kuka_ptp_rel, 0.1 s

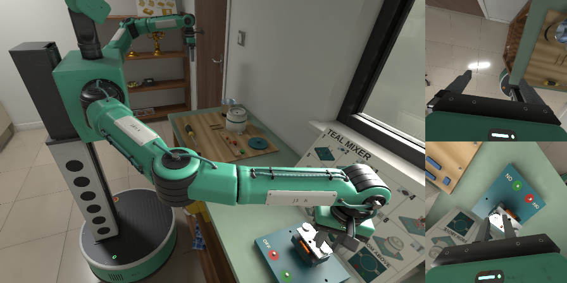R joints 86 69 -84 48 87 -91 107, 572 -772 131, -1 -1 -100, -79 61 0, 28. L joints 134 64 -121 94 108 -98 26, 553 457 313, 0 0 -100, 0 -100 0, 110. Torso joints 602. Base. Camera 183 -943 647, 30 77 -57, 94 -35 3

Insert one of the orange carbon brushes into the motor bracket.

R: PTP_REL {A1 1.33, A2 0.43, A3 0.58, A4 2.07, A5 -0.70, A6 -1.84, A7 0.56}
